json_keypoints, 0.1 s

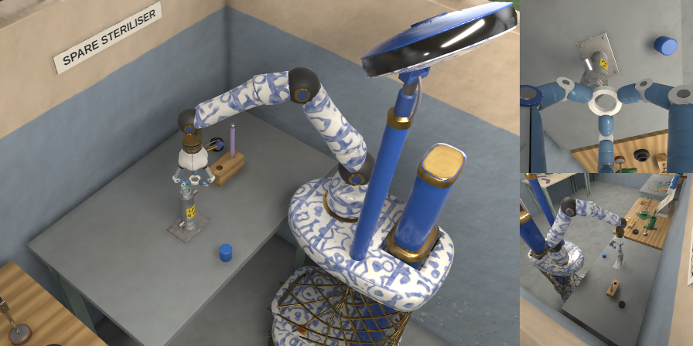R 466 271 237, 0 -1 -100, -63 78 -1, 30, tips 0 -25 132, 19 11 132, -20 11 132. Base. Camera -307 1059 1462, 38 -56 -73, -80 -59 4
{"arm": {"points": [465.7, 272.2, 356.6, 481.9, 251.8, 236.8, 450.3, 291.0, 236.4], "thumb": [0.0, -24.8, 131.9], "index": [19.3, 10.6, 131.9], "middle": [-19.9, 10.9, 131.7]}, "base": [0.0, 0.0, 0.000]}

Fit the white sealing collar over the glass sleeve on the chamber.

{"arm": {"points": [489.8, 286.4, 353.8, 502.8, 273.2, 233.9, 478.8, 299.8, 233.7], "thumb": [0.0, -21.6, 130.1], "index": [14.0, 8.0, 129.0], "middle": [-14.6, 8.4, 128.9]}, "base": [0.2, 0.0, 0.000]}
